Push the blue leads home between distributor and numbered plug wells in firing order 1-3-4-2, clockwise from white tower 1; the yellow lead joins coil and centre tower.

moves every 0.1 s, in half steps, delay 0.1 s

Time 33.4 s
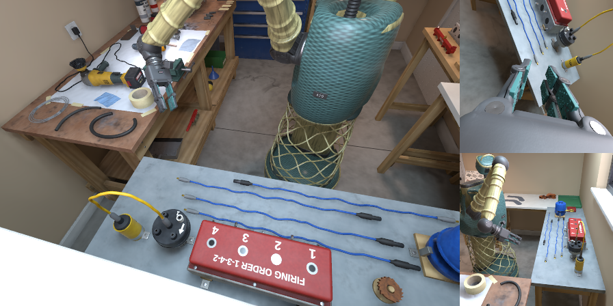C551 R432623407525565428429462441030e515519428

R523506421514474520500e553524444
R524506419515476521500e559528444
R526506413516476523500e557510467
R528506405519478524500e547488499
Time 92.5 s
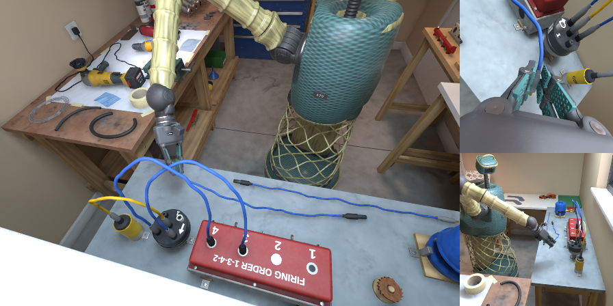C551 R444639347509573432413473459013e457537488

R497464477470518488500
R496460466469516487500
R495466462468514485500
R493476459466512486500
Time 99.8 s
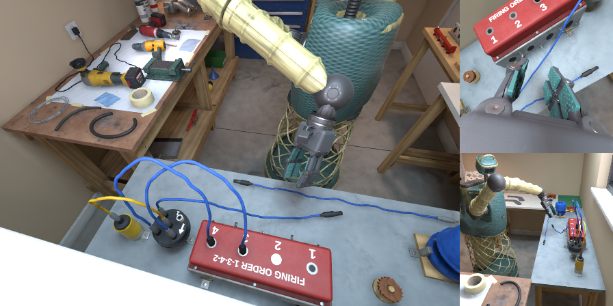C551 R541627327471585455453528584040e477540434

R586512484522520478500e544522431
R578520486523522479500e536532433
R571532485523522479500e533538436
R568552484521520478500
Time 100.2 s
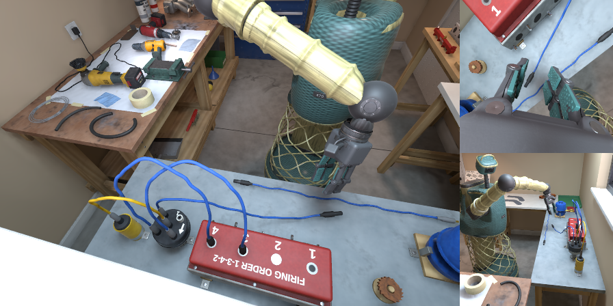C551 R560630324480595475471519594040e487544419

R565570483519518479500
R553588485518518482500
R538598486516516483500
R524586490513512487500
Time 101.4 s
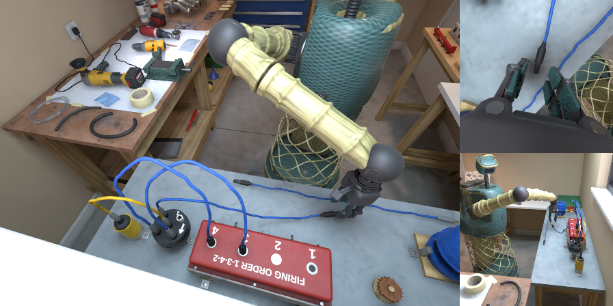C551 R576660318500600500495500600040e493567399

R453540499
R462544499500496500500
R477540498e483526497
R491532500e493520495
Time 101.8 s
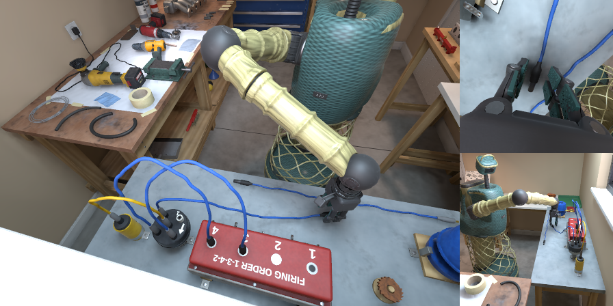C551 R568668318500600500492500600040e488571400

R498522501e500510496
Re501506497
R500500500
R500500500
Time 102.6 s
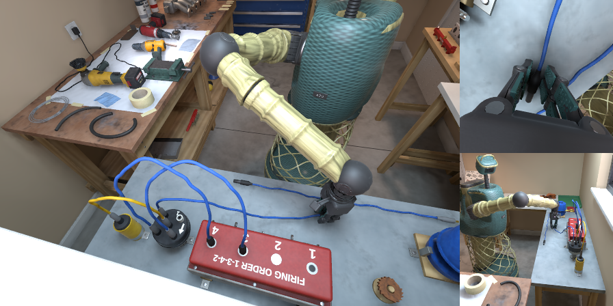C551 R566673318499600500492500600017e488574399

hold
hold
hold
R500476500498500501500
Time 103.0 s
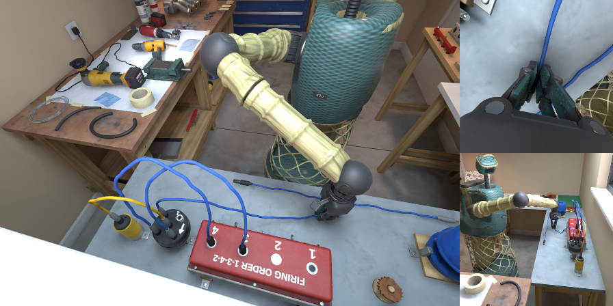C551 R567673318499600500492500600010e488574399

R499450498496498504500
R501426488493492513500
R502418477488488521500
R501414466484486526500
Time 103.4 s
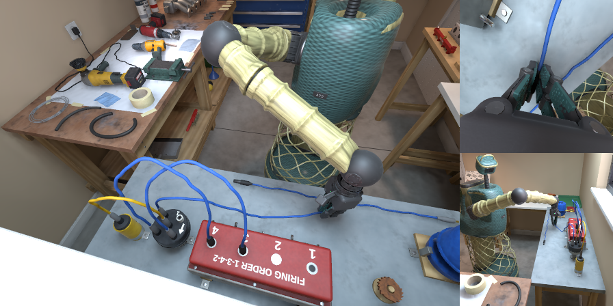C551 R566659315491599494487505599010e492564401

R501416462482486527500
R501416462481484530500
R498416461481484530500
R495416460481484530500
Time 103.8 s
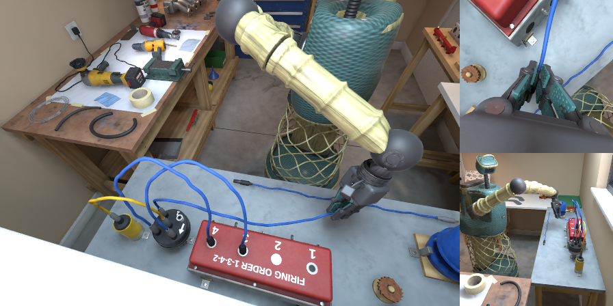C551 R566643308474595481475513596010e501553402

R488416459480484528500
R481418458480484528500e533458517
R475418454481484530500
R468418454481484530500
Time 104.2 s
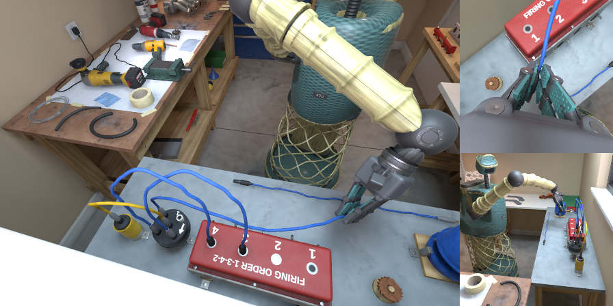C551 R563624299459584464461519590010e510542406

R461418454481484530500
R453420456480484528500
R445424454480484528500
R438424453480484528500
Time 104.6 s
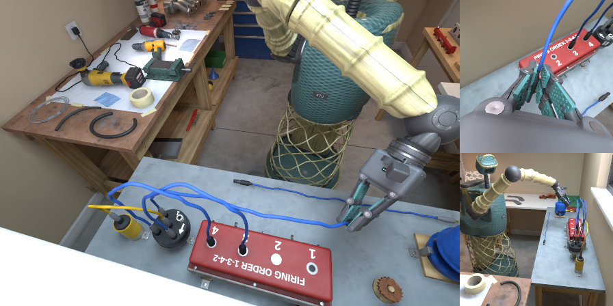C551 R552604287446565446444520580010e515533412

R435426455482484527500
R432426454482484527500
R429430453482484527500
R429432453482484527500
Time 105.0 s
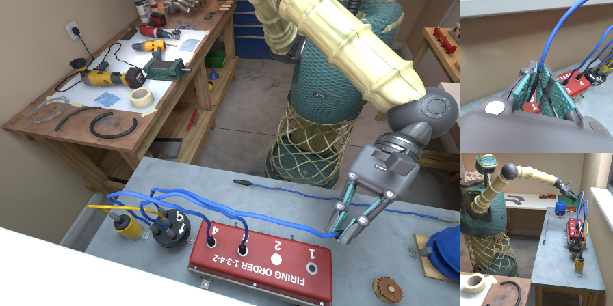C551 R540590278442549434433518572010e514530415

R430436455482484527500
R436458461480484528500
R443490466480484528500
R455542478485486523500
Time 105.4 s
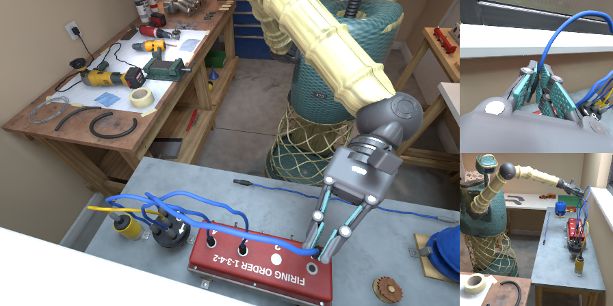C551 R525579269443527423422511562010e511528419

R465584488488488520500
R478606500488490517500
R487610506491492513500e483542466
R496606515493494513500e488540468
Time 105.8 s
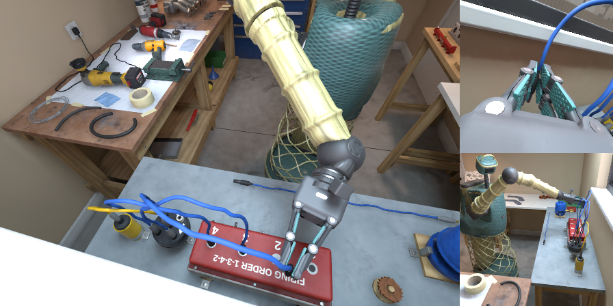C551 R519596267447512416416505554010e505535415

R501600524493494513500e488540472
R505588538494494510500e487532482
R509570549495496507500e487520491
R511548548496498504500e491510496
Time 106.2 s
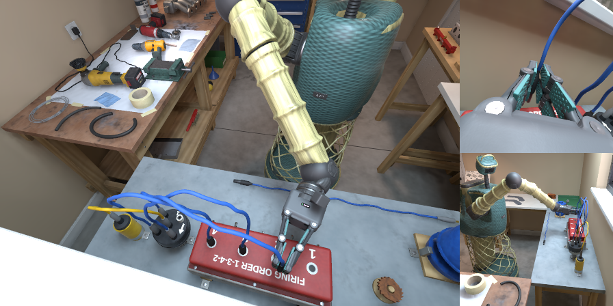C551 R519617274450503413413500550010e502543409

R509532536497498504500
R505518518
hold
hold
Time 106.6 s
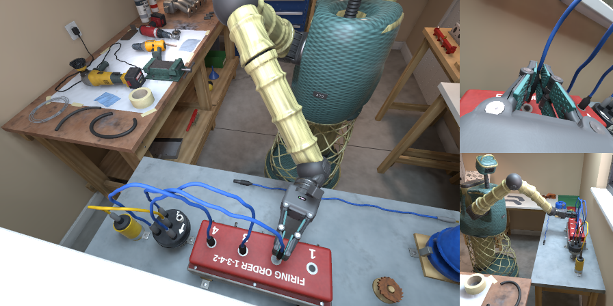C551 R521623280451500413413500549011e501545409

hold
hold
R498518501498500501500
R496532502496500502500
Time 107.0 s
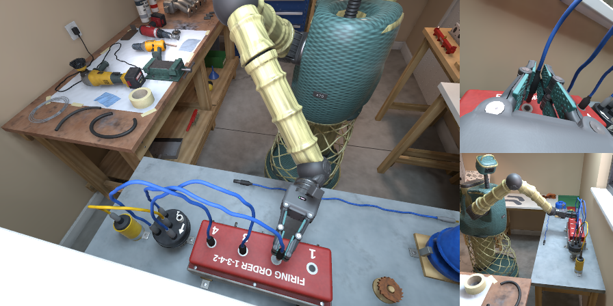C551 R521624280451500413413500549015e500546408

R496532500
R498516501
R501510502
R503514501
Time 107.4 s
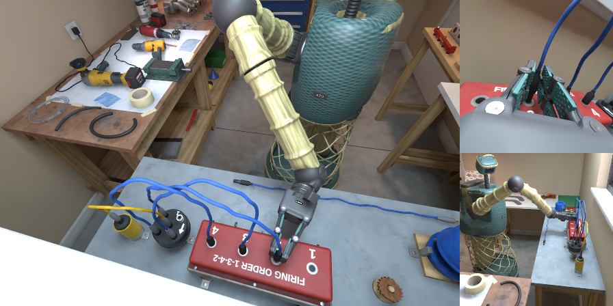C551 R520629280451499413413500549016e500549406

R500520500
R499528498
R501526497502500499500e505512488
R500530496e507512487
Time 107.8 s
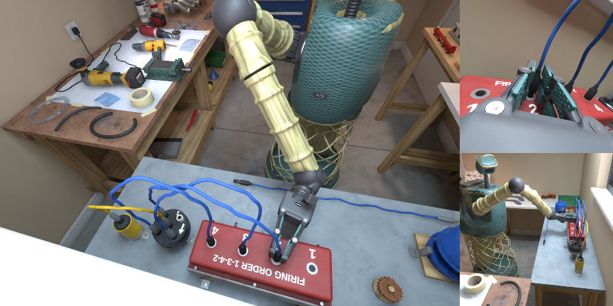C551 R520633281451499413413500549016e499551404

R500534496504500498500
R497540495505500497500
R498528496
R498526496
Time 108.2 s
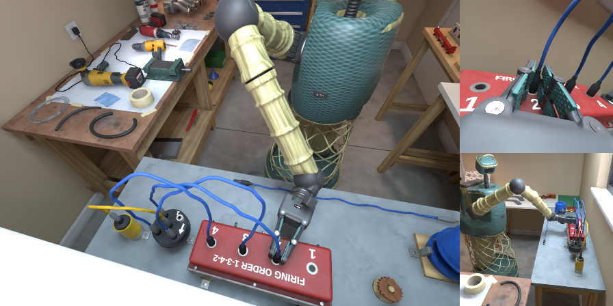C551 R520636281451499413413499549016e500553403

R498512496504500498500
R499500498500500500500
R499498498
hold
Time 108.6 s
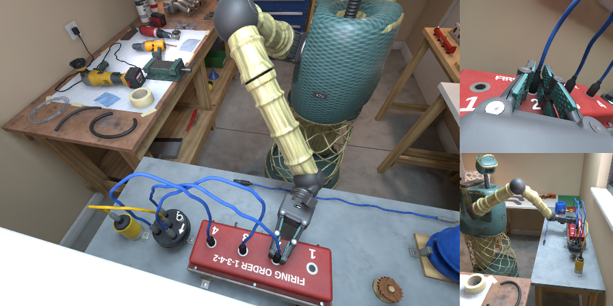C551 R520636281451499413413499549016e500553403

hold
R499496498500500500510
R499496498500500500508
hold
R500500500
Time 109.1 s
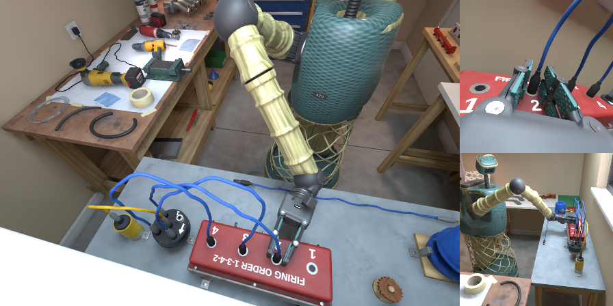C551 R520635280451499413413499549024e500553403

R507500510
R517498529
R523490551503496501500e502470521
R526484565512490505500e498448541
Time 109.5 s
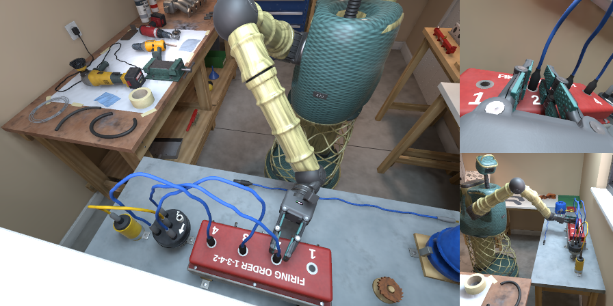C551 R522635285451499413413499549024e500552404

R521476568518484509500e491436558
R514474564523480511500e489430571
R508474561526478512500e486428579
R508472561528476511500e487428585
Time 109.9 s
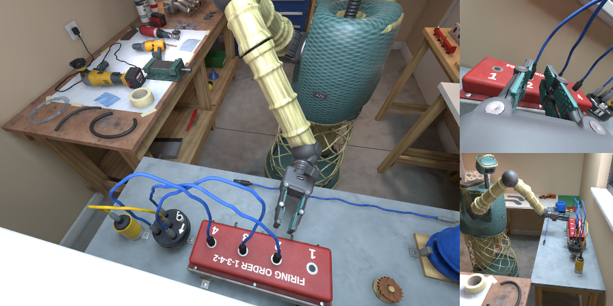C551 R526631299462509408408487537024e499539415

R501476560528476511516
R492482560529478512500
R485488555529478512500
R484492544528476511500
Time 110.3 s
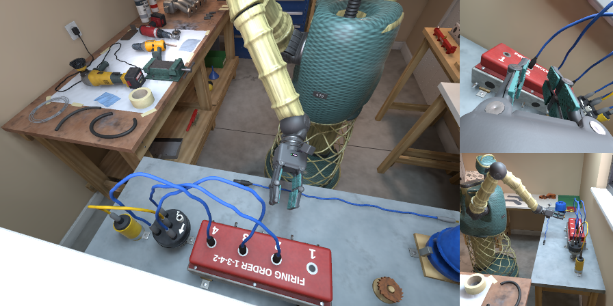C551 R526626312476525406405473517041e496525433

R484496535528476511500
R481498534528478511500
R480498535528478511500e521462559
R478500536529476512500
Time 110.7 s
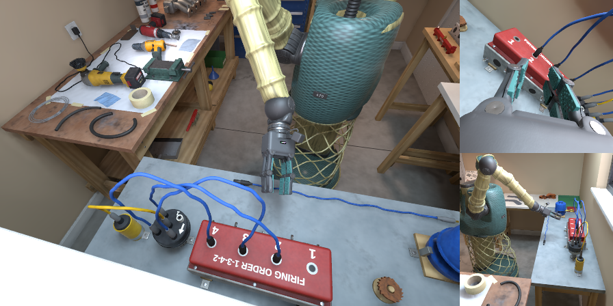C551 R522625320490543410407464494040e494517449

R473502536527478513500
R471502535526478512500
R471504535528478511500
R469504536528478511500
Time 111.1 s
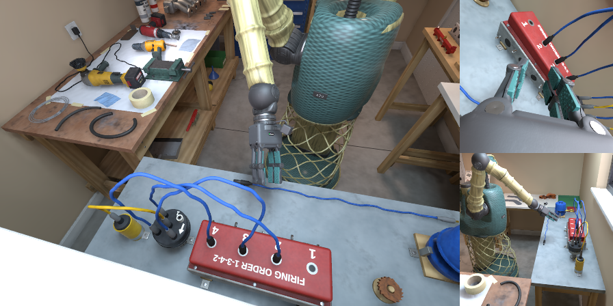C551 R516626328500559419414459470040e499510460

R470504533529478512500
R470508533529478512500
R471510532526478512500
R473510531526478512500
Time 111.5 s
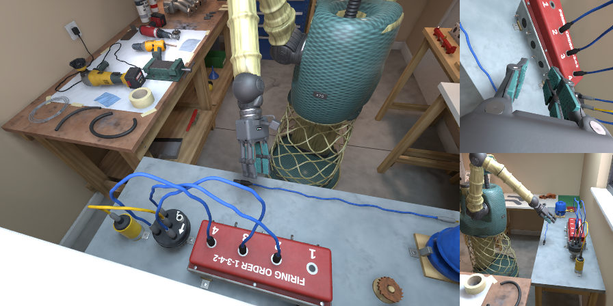C551 R508627336507576436426461446040e507505465

R474514529529478512500
R477516525529478512500
R479520524526478512500e517500476
R479522524526478512500e513504473
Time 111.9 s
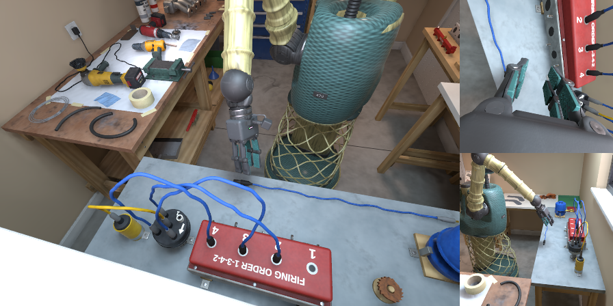C551 R503630342509587452438467429040e512503462

R477530525529478512500
R478540527529478512500
R477550525526478512500
R477560525526478512500
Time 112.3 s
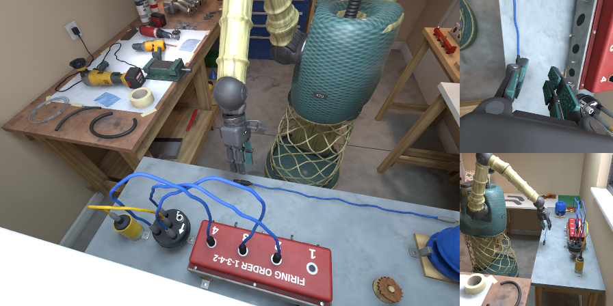C551 R498637348508596472454478414040e514505455

R480566519527476513500
R488570513527476513500
R492566511523480511500e514532430
R493552508518486509500e511528445
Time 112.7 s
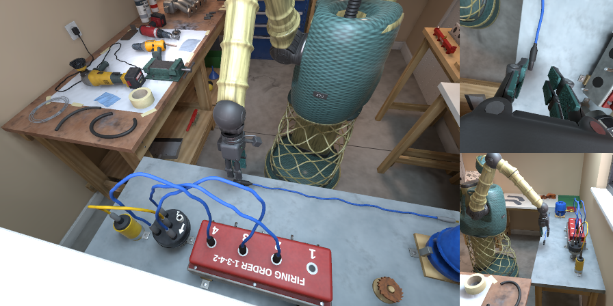C551 R494654352501600494473495404040e517512438

R495532507512490505500
R499514503
R500502500501500502500
hold
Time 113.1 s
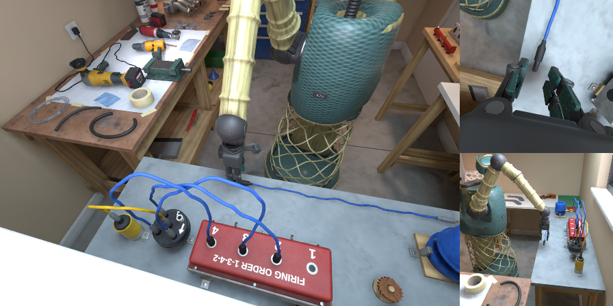C551 R493658353499600499477499403040e518514433

R502498499
R508504498
R520512495
R534524492
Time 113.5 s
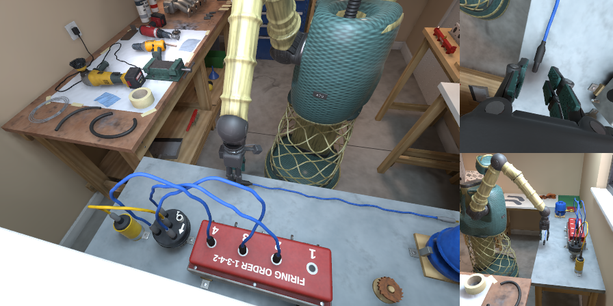C551 R494659352499600499477499403040e519514433

R548536489500502500500
R546542490
R533542495
R519536497
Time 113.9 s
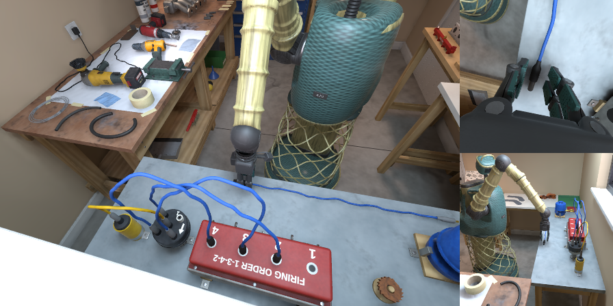C551 R504667350499600500476499403040e524517426

R508526498
R502514499
R500506500
hold
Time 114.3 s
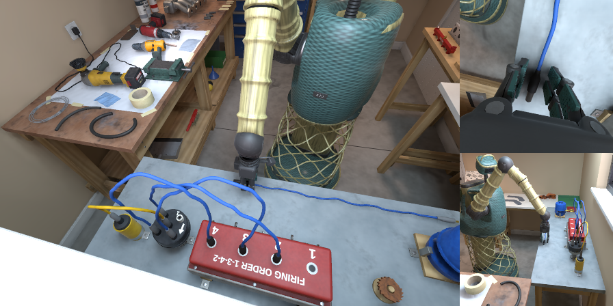C551 R505672350499600499476499403040e525520422

hold
R500498500500500500460
hold
hold
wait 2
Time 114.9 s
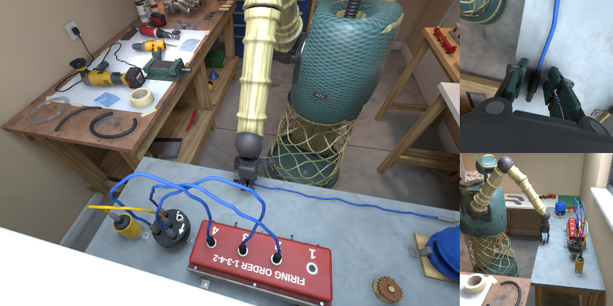C551 R505672350499600499476499403040e524520422

hold
hold
hold
hold
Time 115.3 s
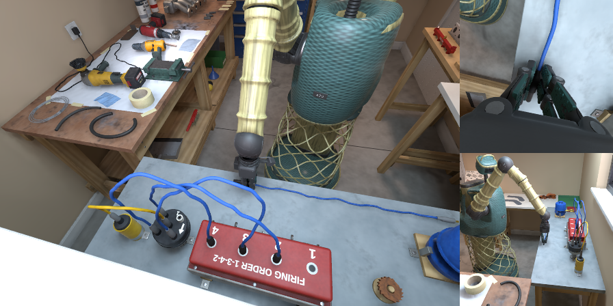C551 R505672350499600499476499403014e524520422

hold
hold
hold
R492500502
R480498505
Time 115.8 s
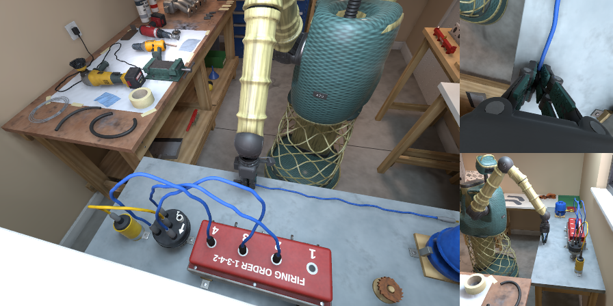C551 R505672350499600499476499403011e524520422

R462498510
R443498515e456504515
R422498519
R406500523
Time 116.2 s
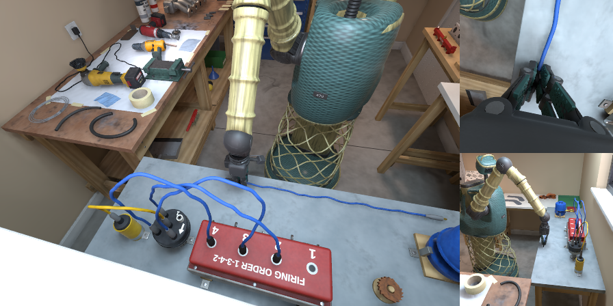C551 R492672353499600499476499403011e515520426

R403500524
R403498524
R403498524e437514527
R403500524
